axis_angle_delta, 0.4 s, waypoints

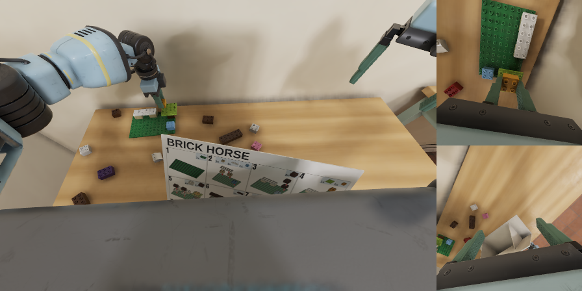R 400 -340 352, 0 0 -100, -65 -76 0, 110. L 653 202 100, 0 0 -100, 100 4 0, 31. Base. Head -3 60. Camera 181 -4 550, 50 -3 -87, -5 -100 0

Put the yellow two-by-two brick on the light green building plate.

right position: 0.0 0.0 0.0
left position: 0.4 -1.9 -1.5; rotation: 0.00 -0.03 1.00 1.7; gripper: 2.1
base: 0.0 0.0 0.0
head: 0.3 -0.3
